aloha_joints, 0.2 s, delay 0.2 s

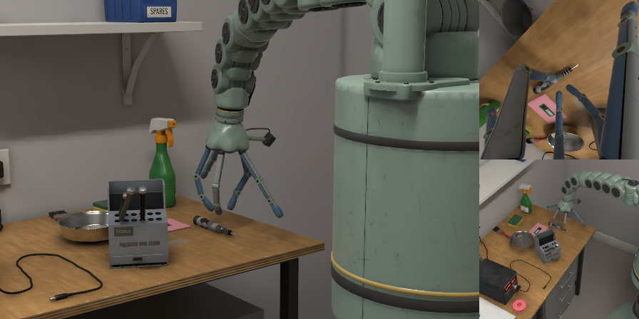R joints -4 32 11 4 6 20 -110, 671 -121 62, 14 0 -99, 0 100 0, 31, tips 0 -22 191, 139 -45 165, 13 17 191, -13 18 191, -139 -45 165. Torso joints 257. Camera -700 899 494, 77 -60 -19, -62 -79 0
[-0.068, 0.564, 0.184, 0.075, 0.100, 0.344, -1.911, 0.17, 0.000, -0.022, 0.191, 0.139, -0.045, 0.165, 0.013, 0.017, 0.191, -0.013, 0.018, 0.191, -0.139, -0.045, 0.165, 0.257]

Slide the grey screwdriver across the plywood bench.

[-0.071, 0.566, 0.183, 0.075, 0.097, 0.340, -1.906, 0.18, 0.000, -0.022, 0.191, 0.139, -0.045, 0.166, 0.013, 0.017, 0.191, -0.013, 0.018, 0.191, -0.139, -0.045, 0.166, 0.257]
